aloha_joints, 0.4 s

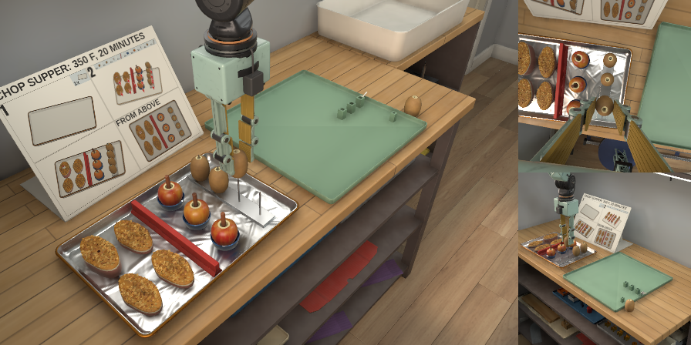R joints -23 40 97 0 43 20, 770 322 142, 0 0 -100, 5 -100 0, 43. Torso joints 158. Camera 211 810 728, 54 -53 -65, -71 -71 -1
[-0.410, 0.702, 1.689, 0.001, 0.751, 0.355, 0.25, 0.158]

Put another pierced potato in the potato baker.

[-0.410, 0.740, 1.706, 0.001, 0.697, 0.356, 0.21, 0.158]
